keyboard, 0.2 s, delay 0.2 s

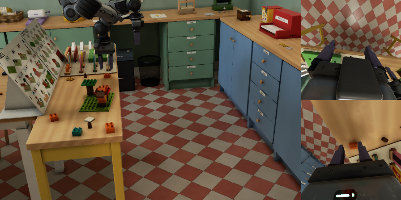R -252 560 1741, 0 100 0, -99 0 13, 43. L -98 495 2015, 0 100 0, 9 0 -100, 94. Base. Camera 1389, -2 40 92, 100 4 0

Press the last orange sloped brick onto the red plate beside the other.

R> f7 w3
